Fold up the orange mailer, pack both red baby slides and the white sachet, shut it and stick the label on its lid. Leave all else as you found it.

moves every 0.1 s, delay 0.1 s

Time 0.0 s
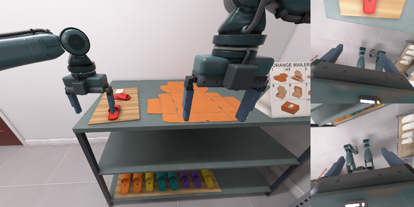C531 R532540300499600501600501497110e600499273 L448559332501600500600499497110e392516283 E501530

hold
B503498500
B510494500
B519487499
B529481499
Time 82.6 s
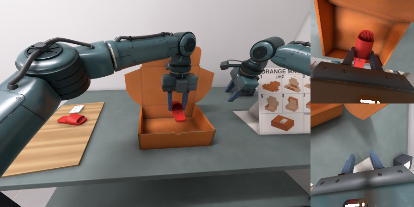C531 R584558366499591542512458590045e614525276 L523561340503600499600497506042e458515301 E501530

L524501504
L507500502
hold
hold
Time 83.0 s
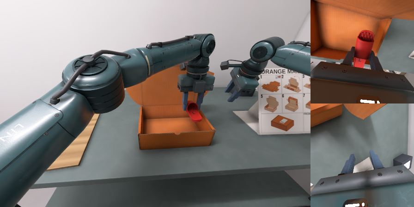C530 R584558366499591542512458590045e614525276 L535562341503600500600497506042e473519297 E501530

L500517502
L499534503
L499541503
L500538502
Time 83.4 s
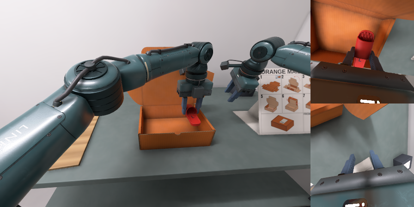C530 R584558366499591542512458590045e614525276 L535569342504600500600496506042e472522299 E501530

L500532501e497511505
L500526501
L500520501
L500516501500501500519
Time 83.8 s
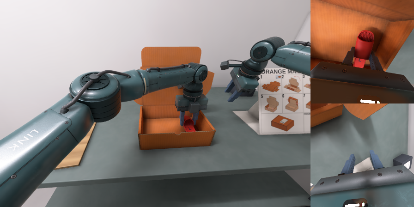C531 R584558366499591542512458590045e614525276 L535584342504600500600496506042e470528301 E501530

L500509501
hold
hold
hold
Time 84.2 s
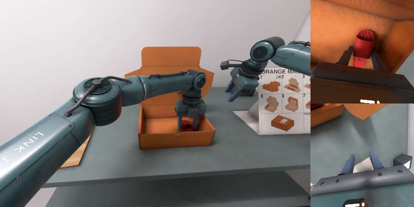C531 R584558366499591542512458590045e614525276 L535588343504600500600496505060e470531302 E501530

hold
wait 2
L500471499
L499443497500499500500
L488436495500497500500
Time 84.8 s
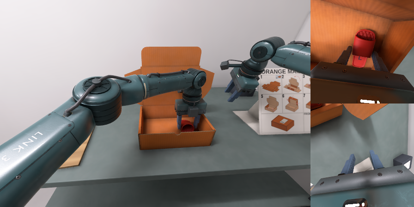C531 R584558366499591542512458590045e614525276 L535583342504600500600496505061e470529301 E501530

L474446496500494501500e477467496
L454465498500490500500
L440484497499487500513
L433495498499485500500e431489503
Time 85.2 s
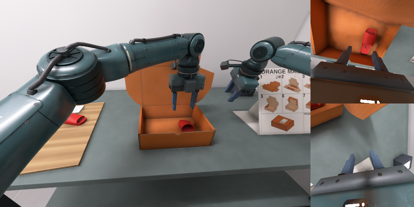C530 R584558366499591542512458590045e614525277 L524561341503600501599497514061e459515301 E501530

L431498498499485501500e433491496
L431499497499485501500e437495492
L432499497499485500500e440498488
L432499498499485500500e443501484
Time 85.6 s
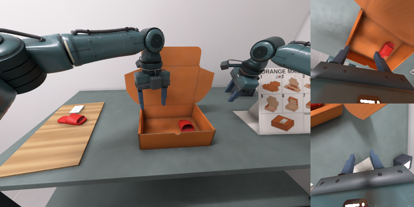C530 R584558366499591542512458590045e614525276 L495558340503600501593497536074e430511300 E501530

L432499498499485501500e448503481
L432500500499484501500e453504479
L432500503499482501500e458506478
L434502509499478500500e465508480
